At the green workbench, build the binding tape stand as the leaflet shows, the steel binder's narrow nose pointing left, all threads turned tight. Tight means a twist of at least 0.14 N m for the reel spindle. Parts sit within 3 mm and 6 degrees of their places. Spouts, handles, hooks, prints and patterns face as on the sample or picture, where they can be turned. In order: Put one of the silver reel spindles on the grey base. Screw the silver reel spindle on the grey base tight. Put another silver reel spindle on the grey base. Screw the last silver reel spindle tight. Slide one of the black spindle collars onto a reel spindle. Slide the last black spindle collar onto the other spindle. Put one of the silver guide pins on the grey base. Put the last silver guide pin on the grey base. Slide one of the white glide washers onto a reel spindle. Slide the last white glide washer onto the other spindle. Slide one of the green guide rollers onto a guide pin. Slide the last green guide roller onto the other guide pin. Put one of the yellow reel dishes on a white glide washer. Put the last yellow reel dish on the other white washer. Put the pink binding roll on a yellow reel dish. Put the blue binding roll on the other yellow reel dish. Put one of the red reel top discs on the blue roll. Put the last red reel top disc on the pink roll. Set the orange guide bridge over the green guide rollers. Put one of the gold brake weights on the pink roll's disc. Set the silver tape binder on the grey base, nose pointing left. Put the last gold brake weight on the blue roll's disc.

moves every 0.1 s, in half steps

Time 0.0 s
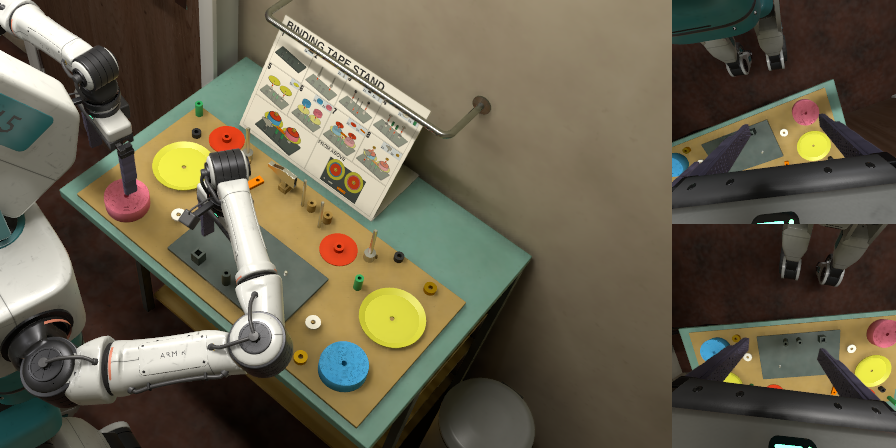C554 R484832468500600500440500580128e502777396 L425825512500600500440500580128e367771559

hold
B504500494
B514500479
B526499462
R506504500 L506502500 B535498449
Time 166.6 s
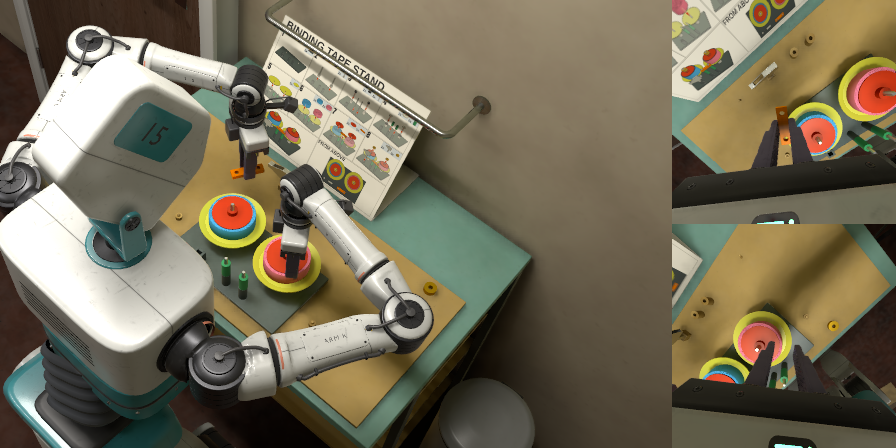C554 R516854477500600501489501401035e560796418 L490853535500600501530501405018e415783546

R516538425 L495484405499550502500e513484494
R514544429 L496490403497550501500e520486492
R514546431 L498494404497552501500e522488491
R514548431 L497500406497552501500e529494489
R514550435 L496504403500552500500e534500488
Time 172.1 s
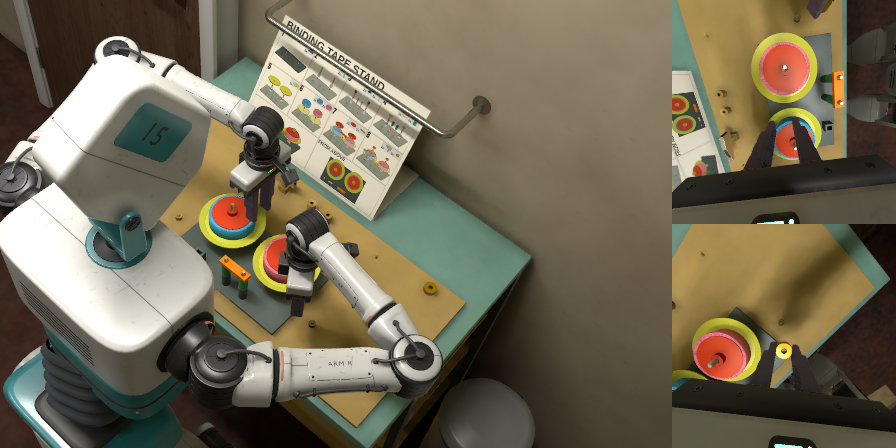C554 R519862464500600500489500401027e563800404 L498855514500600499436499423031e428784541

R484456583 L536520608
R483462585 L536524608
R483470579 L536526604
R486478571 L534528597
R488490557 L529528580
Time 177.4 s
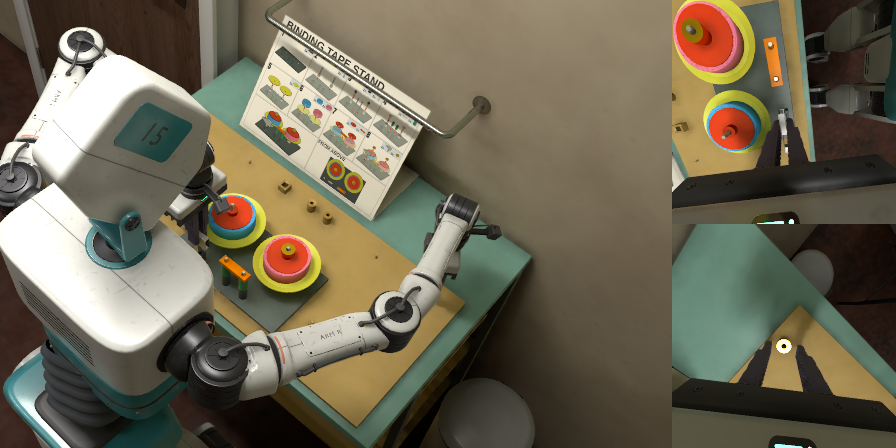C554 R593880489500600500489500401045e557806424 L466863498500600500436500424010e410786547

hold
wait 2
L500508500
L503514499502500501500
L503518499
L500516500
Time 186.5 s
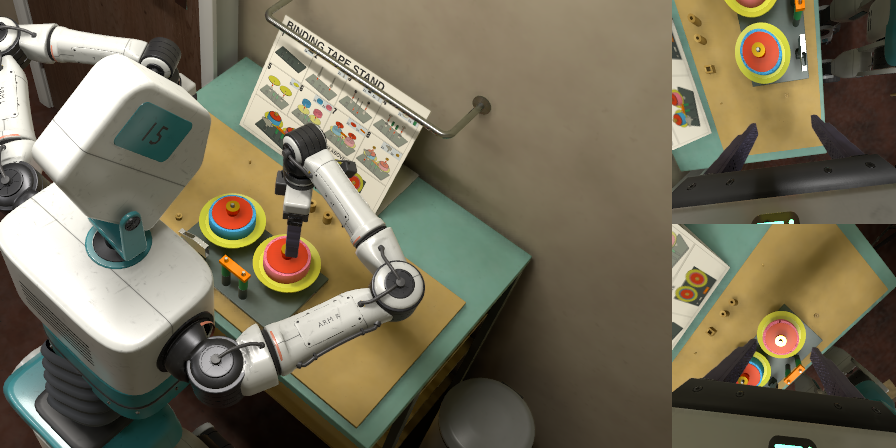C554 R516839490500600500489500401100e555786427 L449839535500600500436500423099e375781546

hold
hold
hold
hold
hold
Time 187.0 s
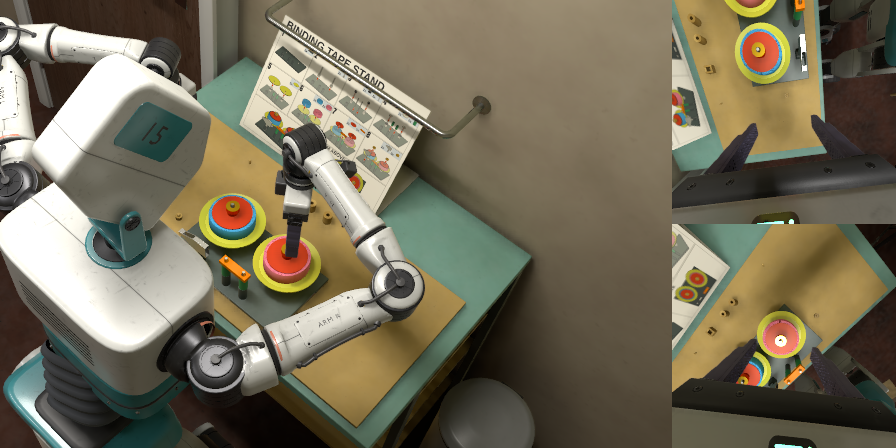C554 R516839490500600500489500401100e555786427 L449839535500600500436500423099e375781546

done
